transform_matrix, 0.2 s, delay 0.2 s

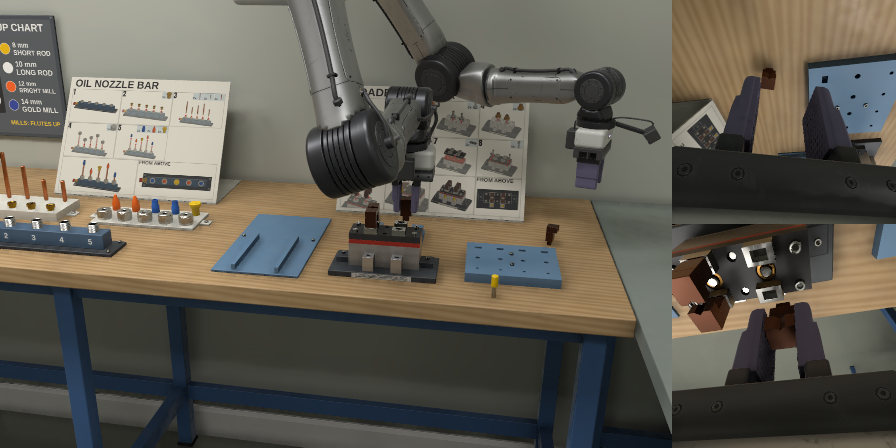R 195 -64 140, 0 0 -100, 100 -1 0, 20. L 529 100 153, 0 0 -100, -31 -95 0, 38. Base. Camera 298 -1309 573, -17 92 -36, 98 18 0
right matrix: 0.011 1.000 0.004 0.195 1.000 -0.011 0.003 -0.064 0.003 0.004 -1.000 0.140; gripper: 0.020
left matrix: 0.950 -0.312 0.002 0.529 -0.312 -0.950 -0.001 0.100 0.002 0.000 -1.000 0.153; gripper: 0.038
base: 0.000 0.000 0.000

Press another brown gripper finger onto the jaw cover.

right matrix: 0.010 1.000 0.001 0.182 1.000 -0.010 0.003 -0.064 0.003 0.001 -1.000 0.129; gripper: 0.000
left matrix: 0.950 -0.312 0.002 0.530 -0.312 -0.950 0.000 0.099 0.002 0.000 -1.000 0.154
